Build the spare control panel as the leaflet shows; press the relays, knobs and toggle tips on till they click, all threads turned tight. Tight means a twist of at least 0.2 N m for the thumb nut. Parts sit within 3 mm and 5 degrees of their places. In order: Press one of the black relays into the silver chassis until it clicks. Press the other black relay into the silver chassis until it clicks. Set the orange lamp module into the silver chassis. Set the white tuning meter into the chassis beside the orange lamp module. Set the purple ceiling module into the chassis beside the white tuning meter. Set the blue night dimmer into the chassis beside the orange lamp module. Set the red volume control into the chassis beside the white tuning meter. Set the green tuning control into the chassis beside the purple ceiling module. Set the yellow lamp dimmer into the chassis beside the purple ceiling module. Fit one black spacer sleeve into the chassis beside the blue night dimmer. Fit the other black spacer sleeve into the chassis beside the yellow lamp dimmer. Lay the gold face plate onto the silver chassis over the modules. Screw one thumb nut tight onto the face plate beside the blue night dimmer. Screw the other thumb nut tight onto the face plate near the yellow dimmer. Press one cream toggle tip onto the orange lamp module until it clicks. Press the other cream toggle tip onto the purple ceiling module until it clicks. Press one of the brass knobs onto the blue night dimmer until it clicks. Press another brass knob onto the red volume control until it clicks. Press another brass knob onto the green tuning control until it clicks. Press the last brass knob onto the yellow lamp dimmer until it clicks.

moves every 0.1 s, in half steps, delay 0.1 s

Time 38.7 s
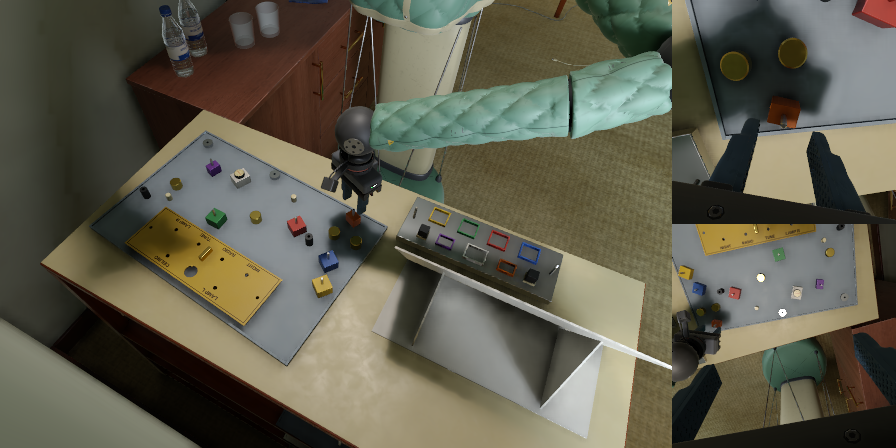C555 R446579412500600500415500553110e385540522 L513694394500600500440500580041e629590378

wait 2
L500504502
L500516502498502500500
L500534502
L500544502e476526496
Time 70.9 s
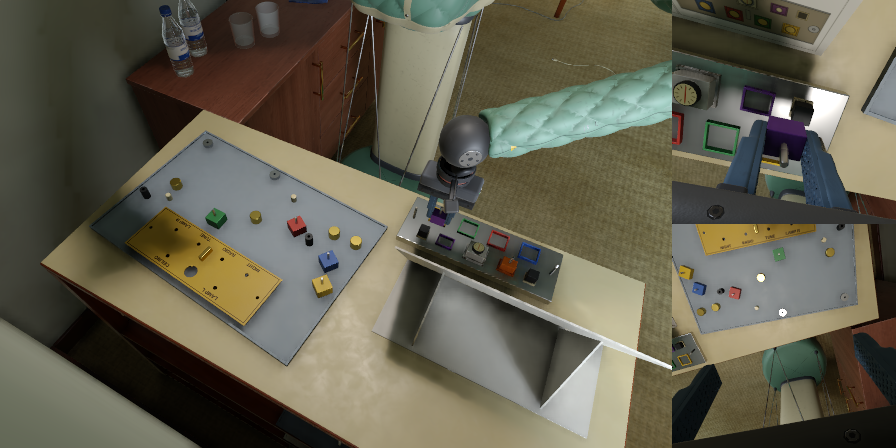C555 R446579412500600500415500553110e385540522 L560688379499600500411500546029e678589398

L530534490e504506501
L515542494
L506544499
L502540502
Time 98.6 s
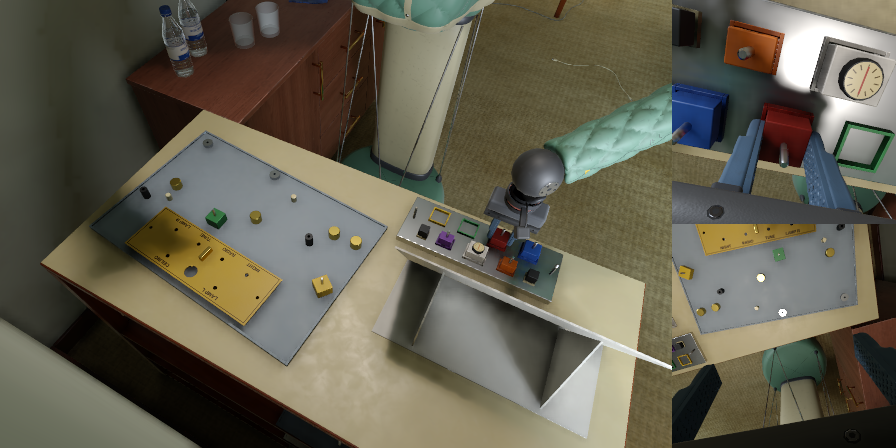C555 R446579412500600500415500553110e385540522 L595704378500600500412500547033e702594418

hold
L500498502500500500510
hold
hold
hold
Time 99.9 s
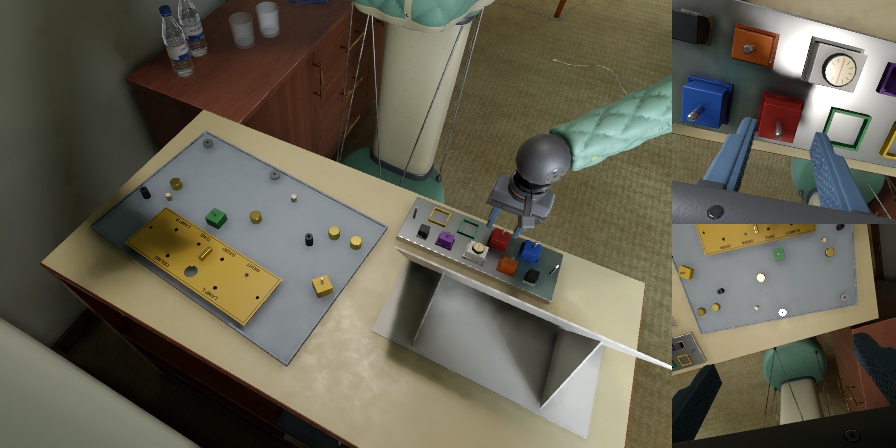C555 R446579412500600500415500553110e385540522 L592693379500600500412500547046e703592420

L450468507
L440476507
L430482508e440492440
L415488511
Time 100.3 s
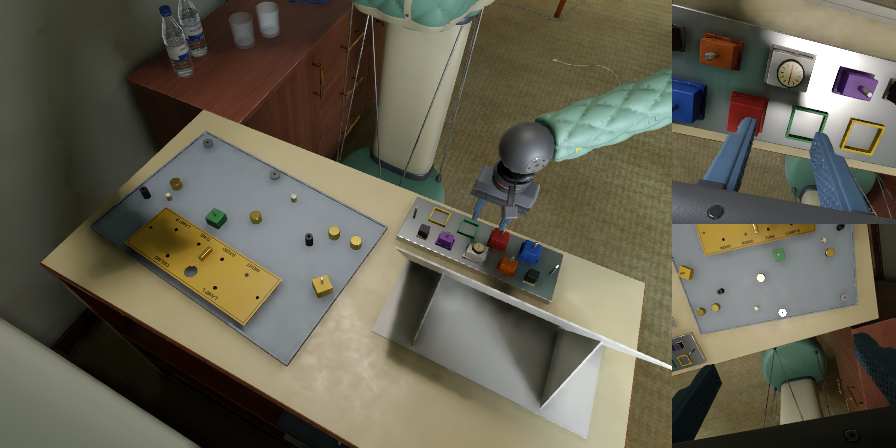C555 R446579412500600500415500553110e385540522 L580688380500600500412500547046e695591412

L405492512
L395496512500502500500
L389498513
L387498513e389502429
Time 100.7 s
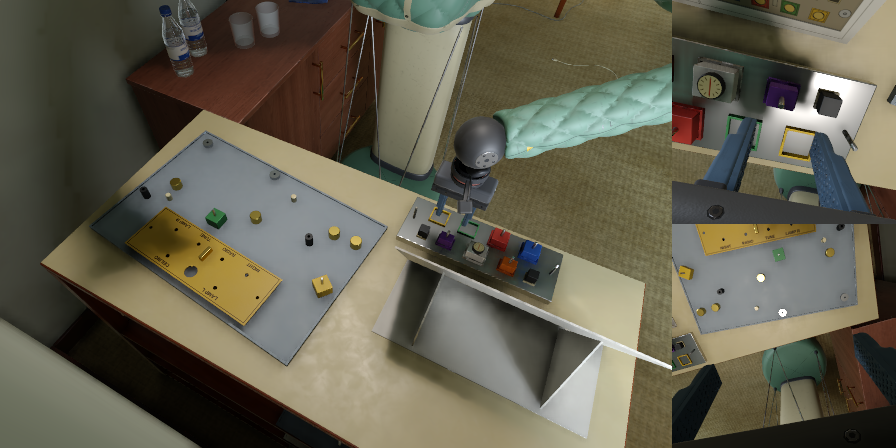C555 R446579412500600500415500553110e385540522 L562688381501600500412500547046e682591401

L389496513e385498434
L389496513e384500440
L389496513e384510448
Re504504486 L387494513e382508452
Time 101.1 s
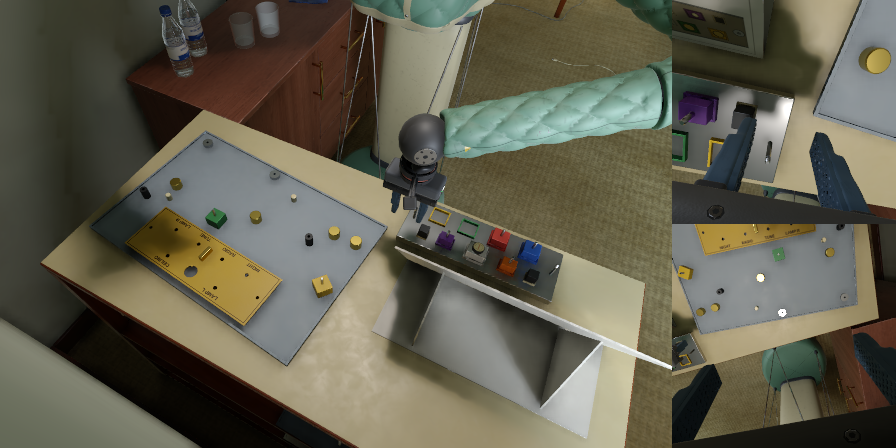C555 R446579412500600500415500553110e385539522 L535688384501600500412500548046e654591386

L387498513500502502500e379506457
L389500513
L387492511
L389496513
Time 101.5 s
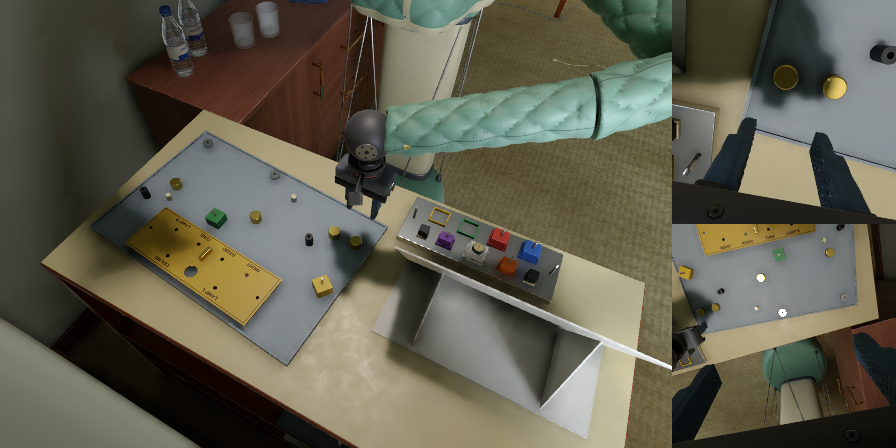C555 R446579412500600500415500553110e385540522 L514688386500600500412500548046e637592380

L389496513e375508481
L389496513498502500500
L387496513
L387498513
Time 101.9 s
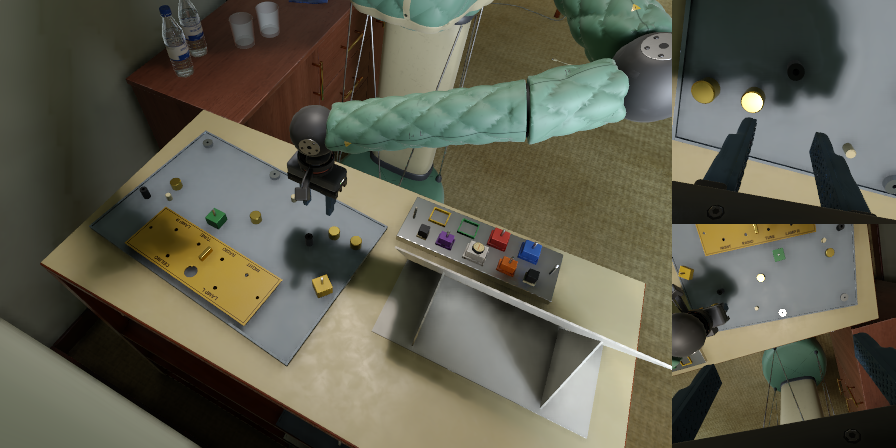C555 R446579412500600500415500553110e385540522 L487688388501600500413501549046e607593376

L389496512e384516503
L391498512e381514508
L389496512e385516513
L387496513e382520519
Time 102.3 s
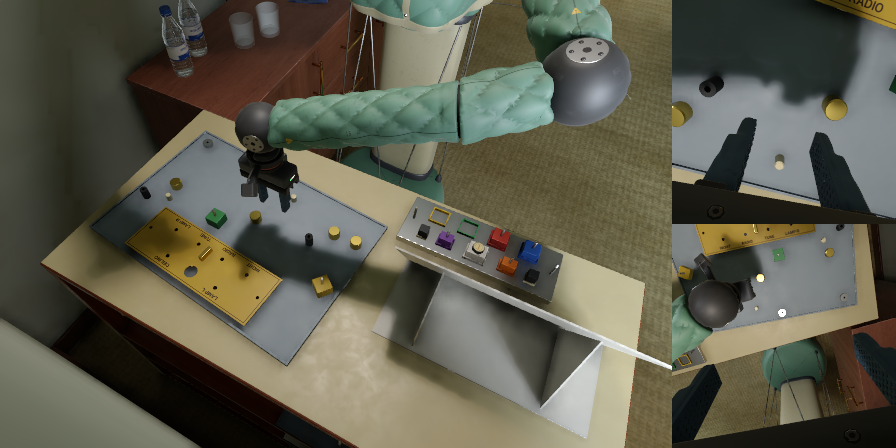C555 R446579412500600500415500553110e385539522 L463688391501600500413501549046e583595377

L391496512e385520523
L395500512500502502500e389524528
L407504510e398522529
L426510507
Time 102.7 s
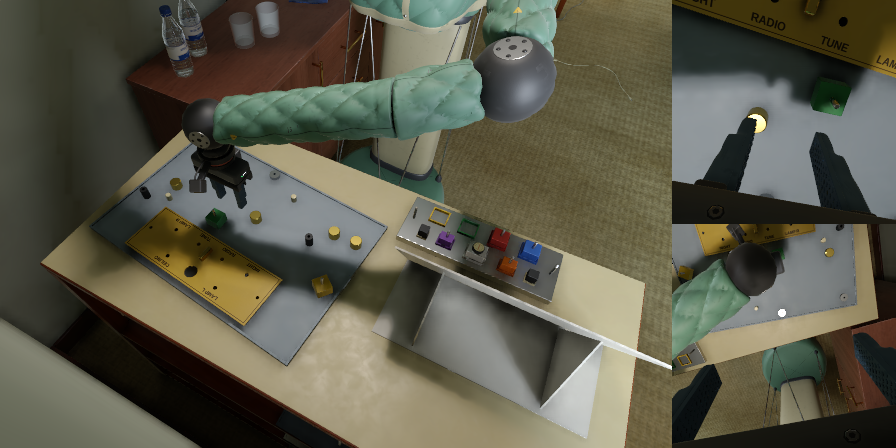C555 R446579412500600500415500553110e385539522 L441688393501600501413500550046e562597382

L447518504
L467520503
L486518502
L498510500
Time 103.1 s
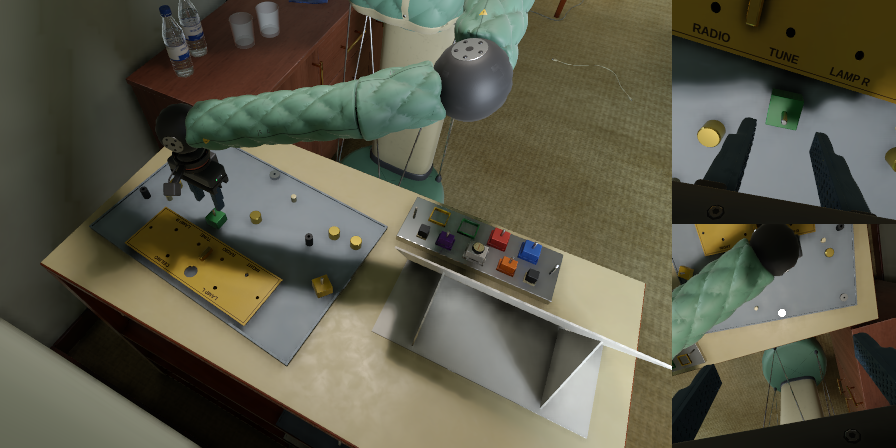C555 R446579412500600500415500553110e385540522 L433693393501600500413500550046e554601385

hold
hold
hold
hold
hold
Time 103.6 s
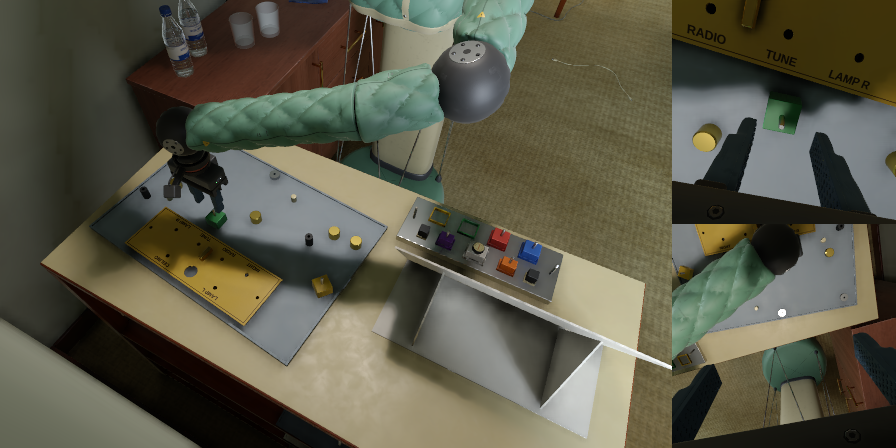C555 R446579412500600500415500553110e385540522 L432693394500600500413500550046e554602385

L506498501
L508498501
hold
L504496501
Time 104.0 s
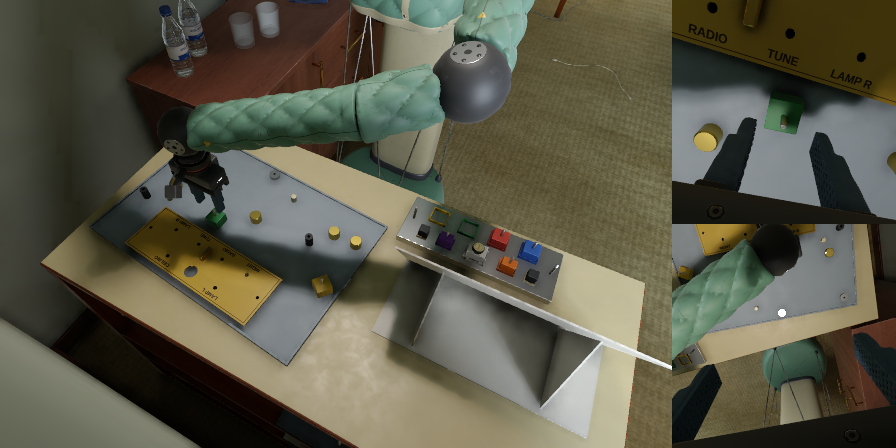C555 R446579412500600500415500553110e385540522 L433694394500600500413500550046e555602385

hold
hold
L502504500
L504516503
L504534503
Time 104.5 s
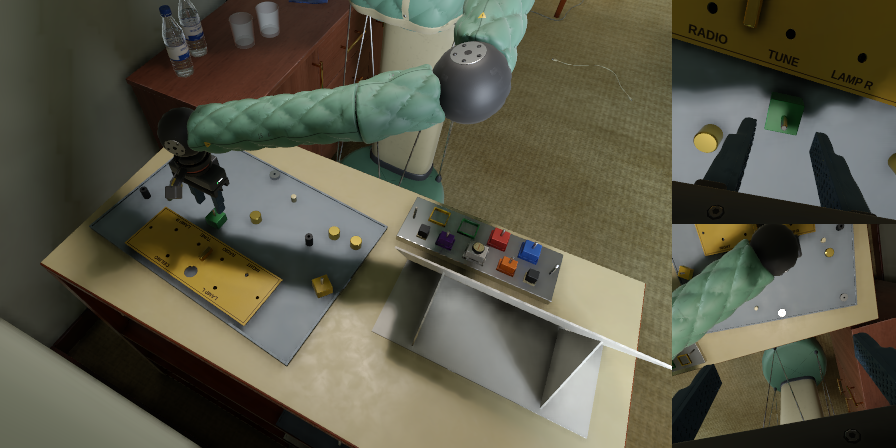C555 R446579412500600500415500553110e385540522 L433695394500600500413500550046e555603385

L504544501
L502546500e480534513
L502536500
L502522502
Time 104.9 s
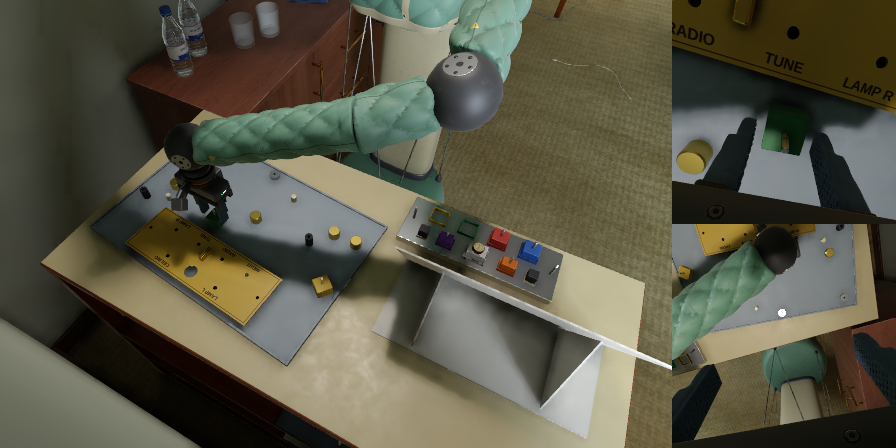C555 R446579412500600500415500553110e385540522 L433705394500600500413500550046e553607386

L504514501
hold
hold
L502496500500498500460
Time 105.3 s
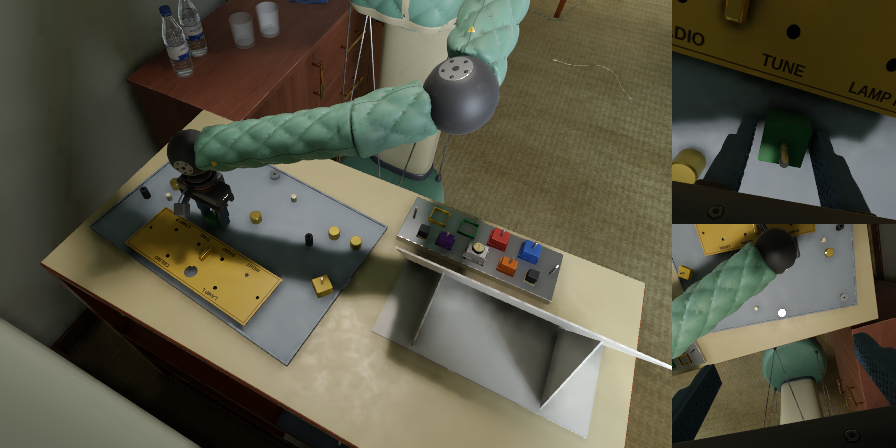C555 R446579412500600500415500553110e385540522 L433707394500600500413500550046e553609387

L502496500500498500460
L504496501500500500460
L504496501500500500490
L502496500500500502490
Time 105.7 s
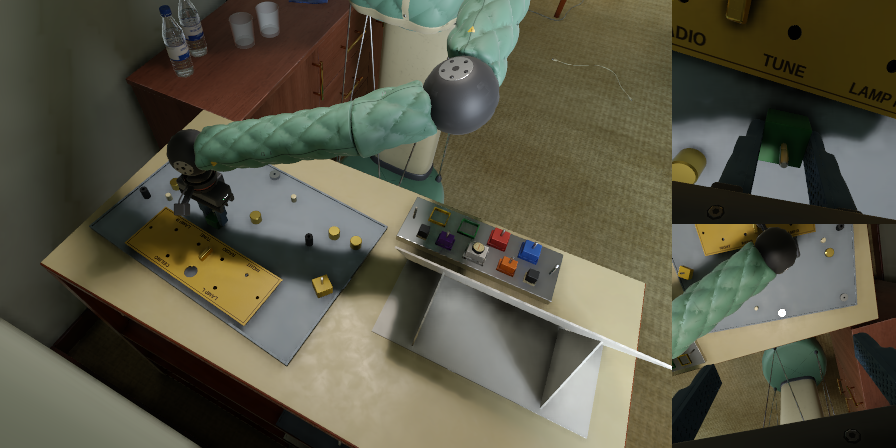C555 R446579412500600500415500553110e385540522 L433707394500600500413500549033e553609387

L502496502500500502490
hold
hold
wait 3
L502486500
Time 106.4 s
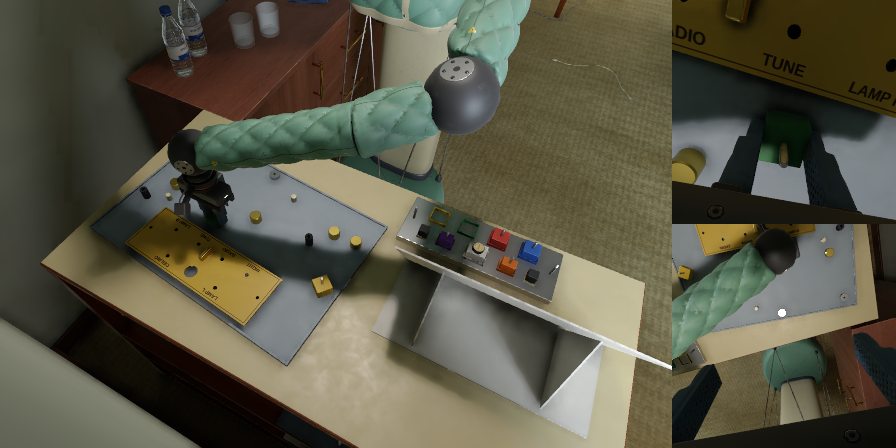C555 R446579412500600500415500553110e385540522 L433707394500600500413500549033e553609386

L502472500
L504452501
L504438503e494478499
L506434501e496472497
